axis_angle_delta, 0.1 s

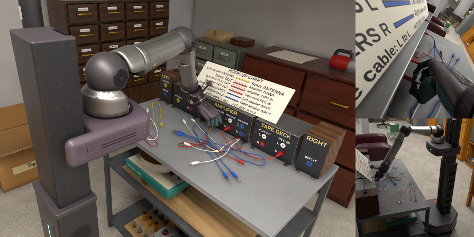R 678 84 28, 27 0 -96, 0 -100 0, 0, tips 19 37 106, 22 54 109, 7 44 70, -10 41 63, -21 40 56. Base. Camera -327 -666 697, 63 63 -46, 73 -68 6

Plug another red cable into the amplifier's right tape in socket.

position: 1.3 0.2 0.5; rotation: 0.12 -0.78 0.62 0.9; thumb: 0.0 1.0 -0.5; index: -0.1 -1.2 -0.7; middle: 0.0 0.0 -0.1; ring: 0.0 0.0 0.0; little: 0.0 0.0 0.0
base: 0.0 0.0 0.0
